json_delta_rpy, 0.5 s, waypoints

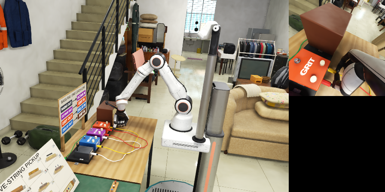R 580 -85 36, 19 29 -94, -7 -95 -31, 0, tips 24 55 154, 27 78 155, 9 64 89, -14 61 79, -31 60 72. Base. Camera 131 1516 910, 13 -94 -33, -98 -16 6

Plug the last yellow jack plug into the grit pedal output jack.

{"arm": {"position": {"x": 4.2, "y": -1.9, "z": 1.6}, "rotation": {"roll": 0.0, "pitch": -0.1, "yaw": 0.5}, "thumb": {"thumb_x": 3.3, "thumb_y": 16.1, "thumb_z": -8.8}, "index": {"index_x": 2.6, "index_y": -16.0, "index_z": -8.5}, "middle": {"middle_x": 0.0, "middle_y": -0.6, "middle_z": 0.8}, "ring": {"ring_x": -0.4, "ring_y": -0.3, "ring_z": 0.1}, "little": {"little_x": 0.7, "little_y": -0.4, "little_z": 0.5}}, "base": {"forward": -0.2, "left": 0.1, "turn_left": 0.0}}
